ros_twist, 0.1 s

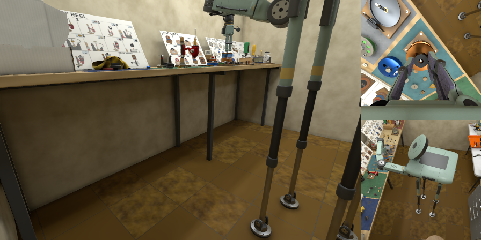R 726 -236 900, 0 0 -100, -84 54 0, 33. Base. Camera -234 861 802, 78 -54 -30, -57 -82 -2

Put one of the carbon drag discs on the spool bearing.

twist: {linear: {x: 0.000, y: 0.000, z: -0.030}, angular: {x: 0.00, y: 0.00, z: 0.00}}
gripper: {position: 0.030}
cmd_vel: {linear: {x: 0.000, y: 0.000}, angular: {z: 0.00}}
